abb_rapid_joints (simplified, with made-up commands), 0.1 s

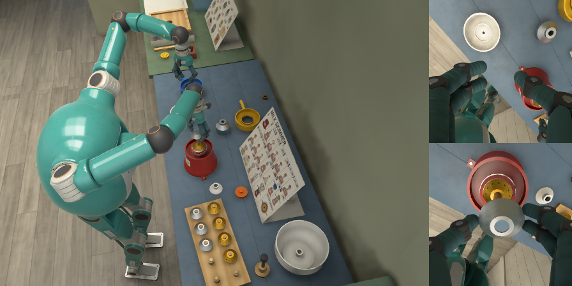R joints 116 6 -90 63 113 -81 118, 396 169 233, -2 -4 -100, 76 -65 1, 53, tips 0 -35 145, 12 34 147, -12 35 147. L joints 116 108 -100 117 -71 91 4, 331 423 324, 0 1 -100, 91 -42 0, 33, tips 0 25 145, 12 -25 146, -12 -24 146. Torso joints 486. Base. Camera 568 -881 1470, -6 63 -78, 100 5 -4
T_ROB_R: MoveAbsJ [116.3,5.5,-89.8,63.2,113.2,-80.9,118.0], v10, fine, tool0;
T_ROB_R: g_MoveTo 52.8;
T_ROB_R: Set_thumb [0.0,-35.3,145.2];
T_ROB_R: Set_index [11.5,34.2,146.8];
T_ROB_R: Set_middle [-11.5,34.9,147.0];
T_ROB_L: MoveAbsJ [116.3,108.3,-99.7,116.6,-71.2,91.1,4.2], v10, fine, tool0;
T_ROB_L: g_MoveTo 32.9;
T_ROB_L: Set_thumb [0.0,25.5,145.0];
T_ROB_L: Set_index [11.5,-24.5,146.3];
T_ROB_L: Set_middle [-11.5,-24.4,146.4];
Set_torso [486.3];
Set_base [0.0,0.0,0.0];

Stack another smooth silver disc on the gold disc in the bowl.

T_ROB_R: MoveAbsJ [115.1,3.6,-90.9,62.1,112.0,-79.0,118.3], v200, fine, tool0;
T_ROB_R: g_MoveTo 49.8;
T_ROB_R: Set_thumb [0.0,-33.8,144.9];
T_ROB_R: Set_index [11.5,33.4,146.4];
T_ROB_R: Set_middle [-11.5,33.8,146.9];
T_ROB_L: MoveAbsJ [116.6,108.5,-99.5,116.7,-71.2,91.3,4.2], v20, fine, tool0;
T_ROB_L: g_MoveTo 33.1;
T_ROB_L: Set_thumb [0.0,25.2,145.2];
T_ROB_L: Set_index [11.5,-24.5,146.4];
T_ROB_L: Set_middle [-11.5,-24.5,146.5];
Set_torso [485.4];
